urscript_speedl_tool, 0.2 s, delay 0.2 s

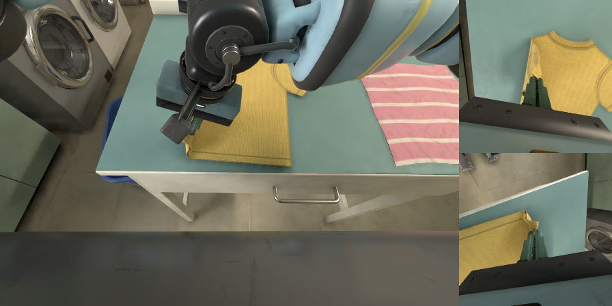R -76 288 210, -35 93 10, -93 -36 7, 3. L -44 252 406, -15 98 14, 98 16 -8, 3. Base. Head 0 62. Camera 1136, 0 88 47, 100 0 0

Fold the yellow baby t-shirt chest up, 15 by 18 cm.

speedl(in_tool([0.002, -0.032, -0.001, -0.21, -0.07, 0.00]), a=5) # right
rq_move(255) # right
speedl(in_tool([-0.002, 0.078, 0.018, 0.09, 0.07, 0.00]), a=5) # left
rq_move(255) # left
set_base([0.000, 0.000, 0.00])
set_head([0.00, 0.00])
